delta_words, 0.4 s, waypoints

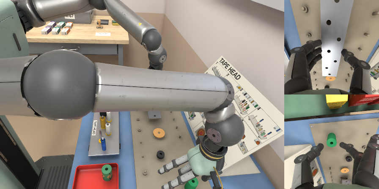R 196 507 239, 1 100 0, -99 1 -10, 43, tips 0 -31 145, 23 100 131, 0 29 147, -23 103 129. L 82 541 634, -1 100 -1, 99 1 12, 51, tips 0 35 145, 23 -33 147, 0 -33 147, -23 -34 147. Base. Camera 583, 4 63 78, 100 -7 0

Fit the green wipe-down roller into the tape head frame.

R down 28 open 1t500500500i500503497m500500500r500500500 L right 0 close 15t500487498i500507499m500507498r500507499 B500500500
